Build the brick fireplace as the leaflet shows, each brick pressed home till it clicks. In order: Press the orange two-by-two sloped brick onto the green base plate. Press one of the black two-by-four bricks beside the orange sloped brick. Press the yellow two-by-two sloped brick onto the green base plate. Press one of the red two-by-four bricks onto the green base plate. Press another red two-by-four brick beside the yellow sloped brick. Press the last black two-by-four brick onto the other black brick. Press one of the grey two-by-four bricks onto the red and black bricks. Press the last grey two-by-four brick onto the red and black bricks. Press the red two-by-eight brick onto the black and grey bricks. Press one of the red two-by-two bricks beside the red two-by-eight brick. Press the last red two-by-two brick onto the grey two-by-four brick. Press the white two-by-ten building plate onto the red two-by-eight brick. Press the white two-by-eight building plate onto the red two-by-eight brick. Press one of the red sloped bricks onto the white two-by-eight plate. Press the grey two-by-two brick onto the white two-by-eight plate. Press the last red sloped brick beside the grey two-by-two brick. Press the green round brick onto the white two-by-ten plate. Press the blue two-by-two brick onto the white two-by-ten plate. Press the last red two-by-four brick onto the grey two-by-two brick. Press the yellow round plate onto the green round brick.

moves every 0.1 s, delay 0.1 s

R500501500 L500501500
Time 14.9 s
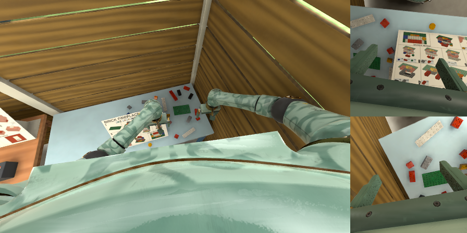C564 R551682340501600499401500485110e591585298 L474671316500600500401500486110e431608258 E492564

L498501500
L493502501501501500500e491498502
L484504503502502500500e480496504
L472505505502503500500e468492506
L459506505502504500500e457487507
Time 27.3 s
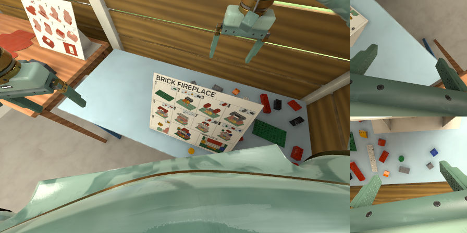C564 R544569340500600500402500520110e606530306 L416574295500600500401500485110e364536248 E492564

Re500502501 L500502499e500503502
Le499504501
R500501500
hold
hold
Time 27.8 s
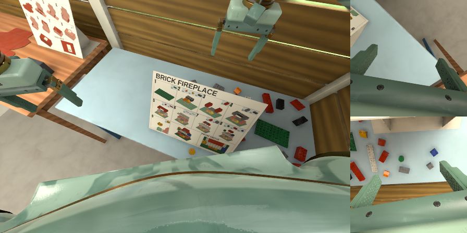C564 R545566339500600500402500520110e607529305 L417571293500600500401500485110e364535247 E492564

hold
hold
hold
R500505500e501495499 L500505500e500500500
R500512500e502493499 L500512500e499504500
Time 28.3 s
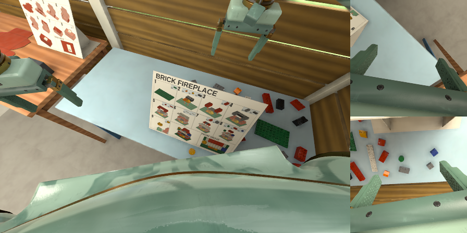C564 R544566339500600500402500520110e606529305 L417572293500600500401500485110e364535247 E492564

R500520500499500500500e503498499 L500520501e498511501
R500525501e503504500 L500525501e498516501
R500524501e502506500 L500524500e498515501
R500520498e502507501 L500520499e498516501
R500514498501500500500e502505500 L500514498e498514502
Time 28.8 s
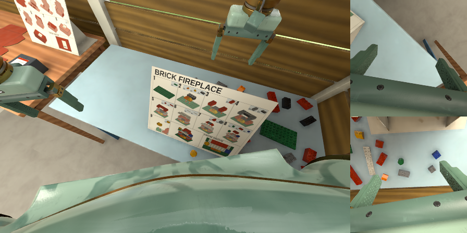C564 R545568335500600499402500520110e608519301 L417573290500600500401500485110e363531244 E492564

R500505499e501500499 Le499506501
Re501499499
hold
hold
hold
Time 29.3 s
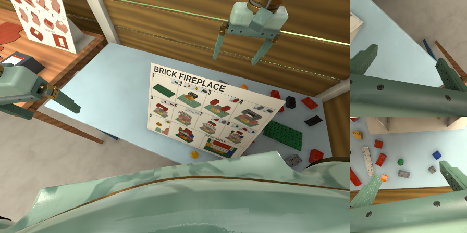C564 R545566333500600500402500520110e609516299 L417571288500600500401500485110e363531242 E492564

E497498
E479487
E449469
E415449
E391435
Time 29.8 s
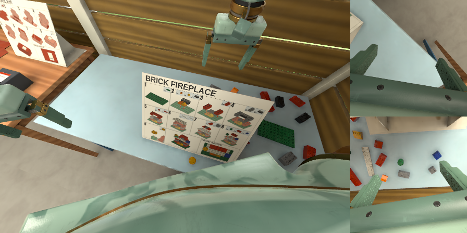C559 R533567337500600500400500508110e601518311 L412572276500600500404500473110e363532224 E485560

E384430
E396437
E425455
hold
hold
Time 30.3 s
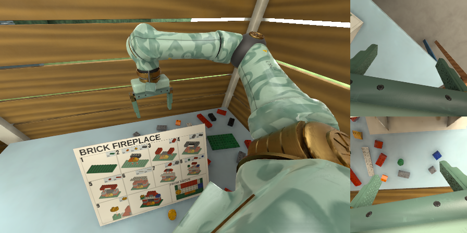C541 R476573336500600500410500456110e548523348 L403578222500600500431500428110e387538153 E454541

hold
hold
hold
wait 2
R506501512500490500460
R511501525500480500460
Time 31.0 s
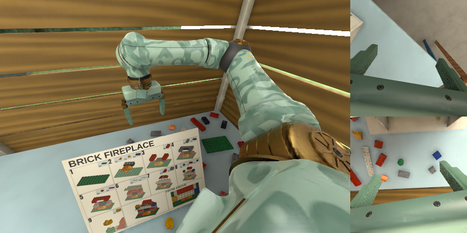C540 R473573336500600500413500451110e543524350 L403578218500600500433500425110e390538149 E452540

R515501535500474500460
R517502540500470500475
R518503542501468500500
R518505543501467500500
R518509543501467500500
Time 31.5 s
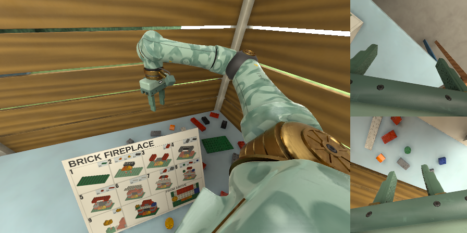C540 R482574359500600499456499410047e553532350 L403578218500600500433500425110e390538149 E452540

R517513542501467500500
R516519540501467500500
R515524537501467500500
R514530533501466501500
R512535529501466501500
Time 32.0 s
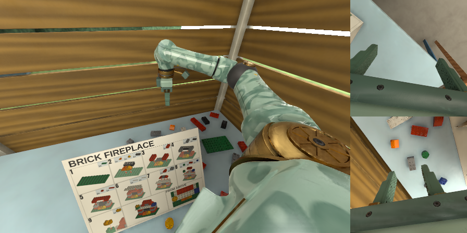C540 R490583378500600499511499401047e556539351 L403578218500600500433500425110e390538149 E452540

R509539523501467500500
R506543517502467500500
R504546512502467501500
R503547508501467501500
R501548505501467500500
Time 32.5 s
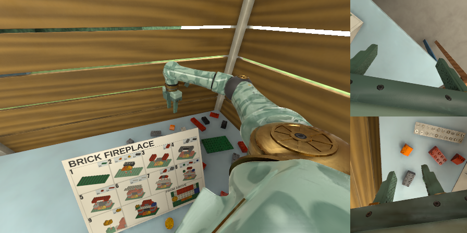C540 R494605388500600499567499426047e556550350 L403578218500600500433500425110e390538149 E452540

R500547502501467500500
R499545500501469501500
R499541499501472501500e496514498
R499533500501478500500
R499525500501485500500
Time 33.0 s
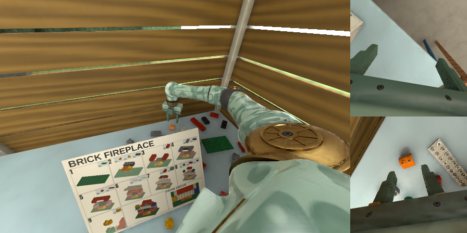C540 R495630389501600500597499476047e553561349 L403578218500600500433500425110e390538149 E452540

R499514499500492501500
R500505499
hold
hold
hold
hold
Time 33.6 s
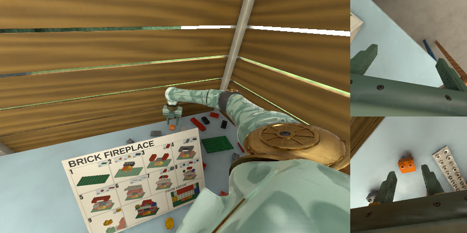C540 R495633389500600499599500483047e552563348 L403578218500600500433500425110e390538149 E452540

R499507499
R498514499501501500500
R498517500
R500516500
R500511500
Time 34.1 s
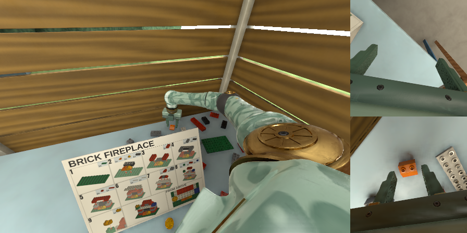C540 R494639389500600500598500482047e551566348 L403578218500600500433500425110e390538149 E452540

R500507500500500500500
hold
hold
R501501499500500500460
R501501499500500500460
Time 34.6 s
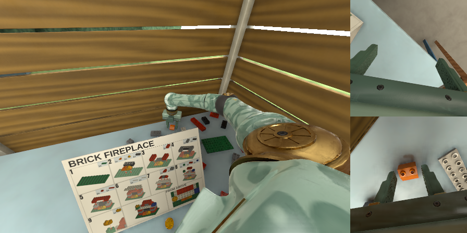C540 R494641389500600500598500482047e550566348 L403578218500600500433500425110e390538149 E452540

R500501500500500500460
R500500500500500500490
R500500500500500500490
R500501500500500500490
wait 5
R505486493500507500500
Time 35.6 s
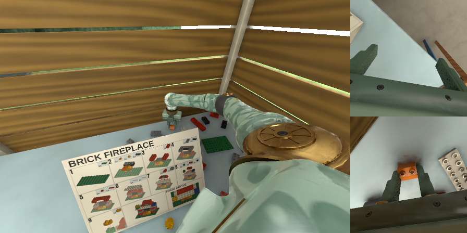C540 R494641389500600500598500482031e550566348 L403578218500600500433500425110e390538149 E452540

R511473484500514500500
R521474471500518500500
R528484460499521500500
R532493455499523500500
R535499455498523500500
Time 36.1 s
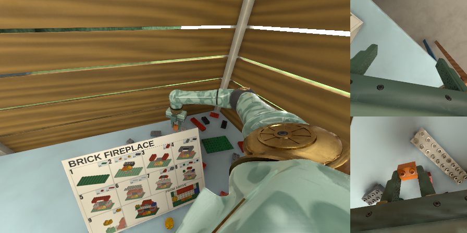C540 R502631378500600501591501458031e565559346 L403578218500600500433500425110e390538149 E452540

R539501458498523500500
R543501463499523500500
R548501470499523500500
R552501477499523500500
R555501484499523500500
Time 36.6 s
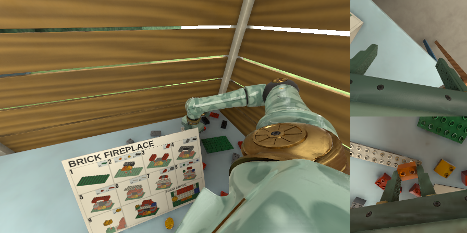C540 R523631357500600501565501424031e587546337 L403578218500600500433500425110e390538149 E452540

R556502490499523500500e527469473
R555503493499522500500e523473473
R551505495500521500500e519478475
R537511497500516499500e509488487
R520515498500509500500
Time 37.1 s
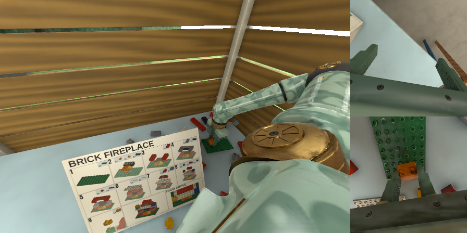C540 R552632352500600500528500404031e600531323 L403578218500600500433500425110e390538149 E452540

R508512499500504500500
hold
hold
hold
hold
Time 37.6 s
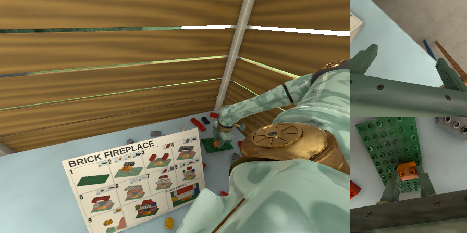C540 R558636351500600500519500402031e601530322 L403578218500600500433500425110e390538149 E452540

hold
hold
R499501500
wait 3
R499503501
R498506502500501499500
R498506501
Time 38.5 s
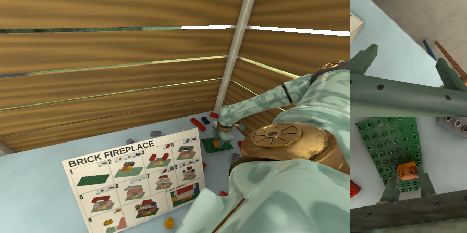C540 R557636352500600500519500402031e600531323 L403578219500600500433500425110e390538149 E452540

R499504500
R500503500
R501504500
R501504500
R500504500
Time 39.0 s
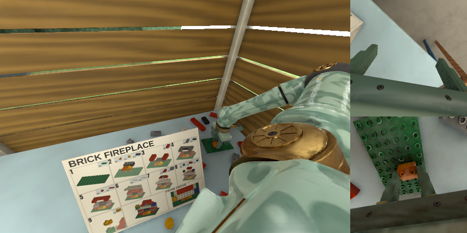C540 R557639352501600500519500402031e599533324 L403578219500600500433500425110e390538149 E452540

hold
hold
hold
R500504500
R500506500
R500509500
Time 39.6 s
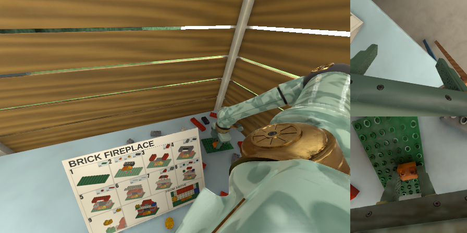C540 R557639352501600500519500402031e599533325 L403578219500600500433500425110e390538149 E452540

R500510500
R500508499
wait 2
R500507500
R500506500
R500505500
R500504500
R500503500
R500502500500500500513
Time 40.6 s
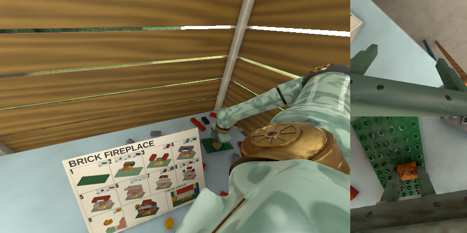C540 R557640352501600500519500402031e599533325 L403578219500600500433500425110e390538149 E452540

hold
hold
hold
R500500499
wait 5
R501501500
hold
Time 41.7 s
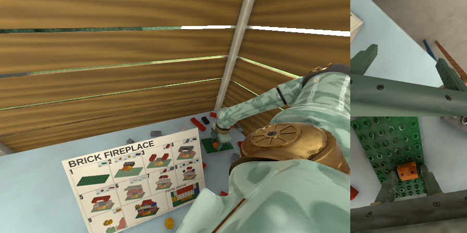C540 R557640352501600500519500402044e599533325 L403578218500600500433500425110e390538149 E452540

hold
hold
R500487500
R500473505499499501500
R500474520
R498482536500498500500
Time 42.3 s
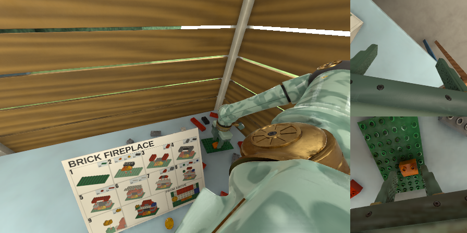C540 R557632354500600500519500402044e601530323 L403578219500600500433500425110e390538149 E452540

R497491546500497500500
R497497549500497500536
R497500549500497500500
R498500550501497500500
R498501550501497500500
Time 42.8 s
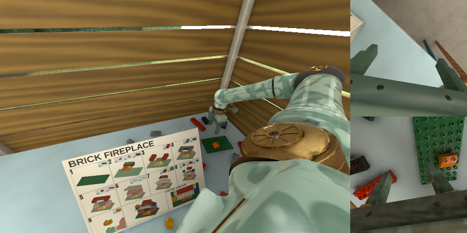C540 R555628379500600499524499403080e593539331 L403578218500600500433500425110e390538149 E452540

R498502549
R498504547501498499500
R498507543501497499500
R499511531
R499514517501499500500
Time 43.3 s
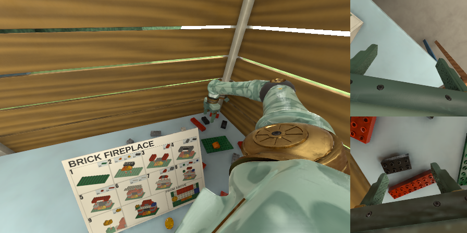C540 R554629402500600499529499404080e581550340 L403578218500600500433500425110e390538149 E452540

R500510508
hold
hold
hold
R499508499501500499500
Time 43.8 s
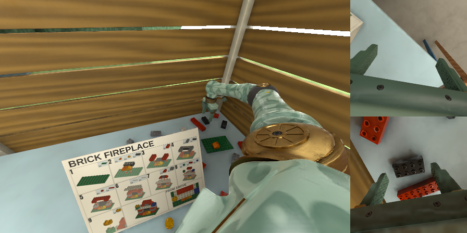C540 R554633407500600499530499405080e576554342 L403578218500600500433500425110e390538149 E452540

R498515499
R498518499
R499517500
R500512500
R500507500
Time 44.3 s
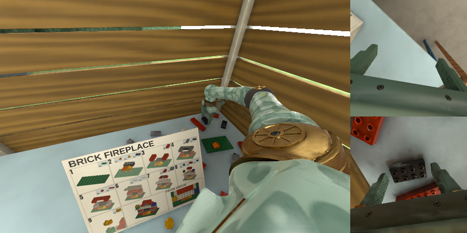C540 R553640407501600500530500405080e573558343 L403578218500600500433500425110e390538149 E452540

hold
hold
R501501500500500500460
R501501500500500500460
R500501499500500500460
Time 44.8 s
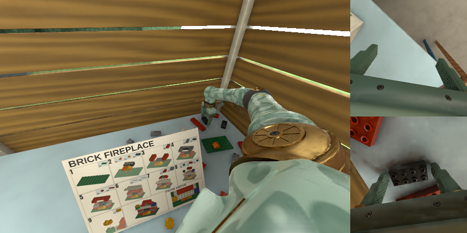C540 R553641407501600500530500405063e573558343 L403578218500600500433500425110e390538149 E452540

R500501499500500500490
R500501500500500500490
R500501500500500500490
hold
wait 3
R501488499500493500500
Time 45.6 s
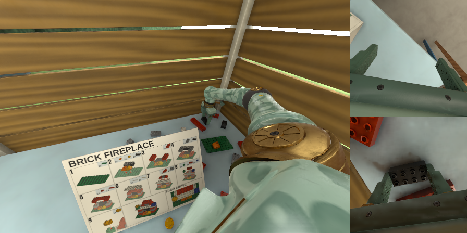C540 R553641407501600500530500405063e573558343 L403578218500600500433500425110e390538149 E452540

R501474497500486500500
R501463492500478500500
R502459484500471500500
R503462473500467500500
R505470462499466500500
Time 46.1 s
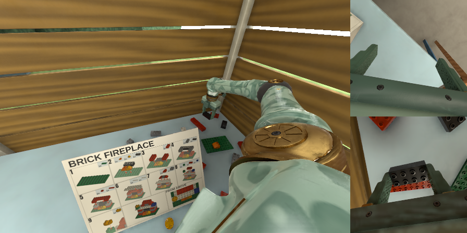C540 R554624402501600501563500422063e582550340 L403578218500600500433500425110e390538149 E452540

R506482454499465500500e532471475
R507492450499465500500e529475473
R507502449499466500500e525478473
R506510450499466500500e519483477
R506520457499467500500
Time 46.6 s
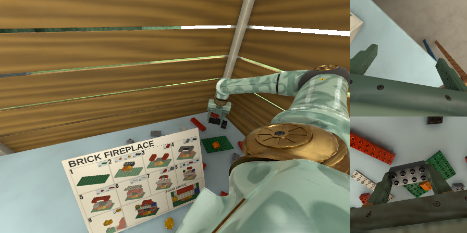C540 R557618377501600501597499476063e598535327 L403578218500600500433500425110e390538149 E452540

R504527466499470500500
R502528480499478500500
R501524491499486500500
R501515497500493500500
hold
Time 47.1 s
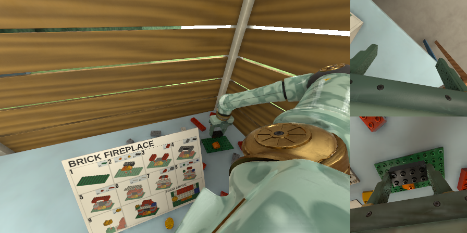C540 R559630364501600500598499518063e601533323 L403578218500600500433500425110e390538149 E452540

hold
hold
R500507501
R500514502500501501500
R500516501
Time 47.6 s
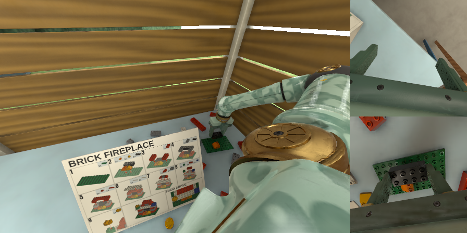C540 R559633364500600500598500519063e600534324 L403578218500600500433500425110e390538149 E452540

R500515501
R499511500
R500506500500500500500
R500504500
R500503500
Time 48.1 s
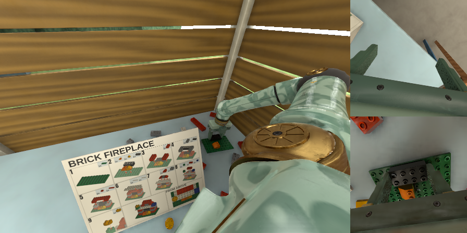C540 R558638365500600500598500518063e598536327 L403578218500600500433500425110e390538149 E452540

hold
R500502500
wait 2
R501506499
R501509499
R501512499500499500500
R501515499
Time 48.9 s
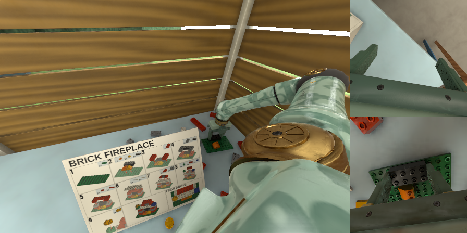C540 R559639365499600500598500518063e598537327 L403578219500600500433500425110e390538149 E452540

hold
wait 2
R501509500
R501507500
R501506500
R501504500
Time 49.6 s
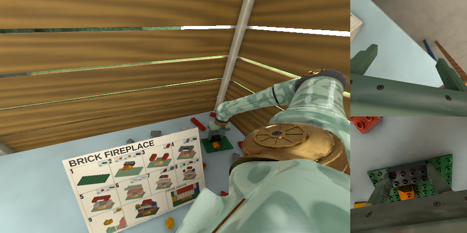C540 R559640365499600501598500519063e598537327 L403578219500600500433500425110e390538149 E452540

R501503500
R500502500499500500513
hold
R500501500
R501500499
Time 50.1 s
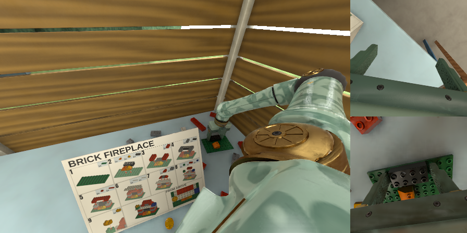C540 R558640365499600500598501519076e598537327 L403578218500600500433500425110e390538149 E452540

hold
hold
hold
R499485499
R495471496500501499500
R482472484500502499500
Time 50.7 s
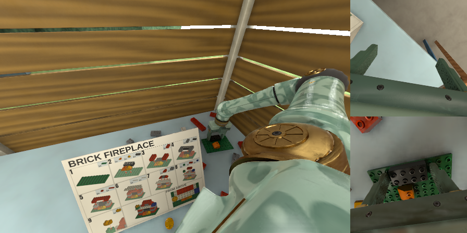C540 R558635364500600500598500518076e599534325 L403578218500600500433500425110e390538148 E452540

R468482474500504500500e501499498
R461492468500505500500e497506504
R459498466500504500472
R459502467500504500500
R462505469499504501500
